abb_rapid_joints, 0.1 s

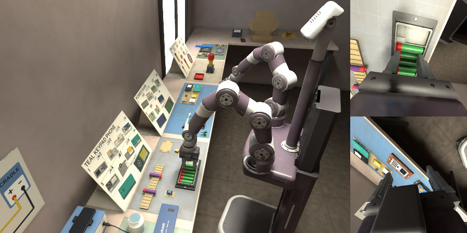R joints 29 -5 33 110 0 18 88, 399 -378 945, 36 -19 -91, -82 41 -41, 94. L joints 11 12 34 107 1 27 92, 378 251 840, 0 0 -100, -97 -24 0, 44. Torso joints 623. Base. Camera -9 1114 1795, 39 -73 -56, -89 -46 -2
T_ROB_R: MoveAbsJ [28.8,-5.1,33.4,109.9,0.3,17.9,87.6], vmax, fine, tool0;
T_ROB_R: g_MoveTo 94.0;
T_ROB_L: MoveAbsJ [11.4,12.2,33.8,106.8,0.6,27.5,92.0], vmax, fine, tool0;
T_ROB_L: g_MoveTo 44.4;
Set_torso [622.9];
Set_base [0.0,0.0,0.0];

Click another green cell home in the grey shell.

T_ROB_R: MoveAbsJ [28.9,-5.3,33.2,110.0,0.4,18.3,87.5], vmax, fine, tool0;
T_ROB_L: MoveAbsJ [12.4,10.9,33.1,107.5,0.6,28.9,91.0], vmax, fine, tool0;
T_ROB_L: g_MoveTo 44.7;
Set_torso [621.7];
Set_base [0.2,-0.1,0.0];
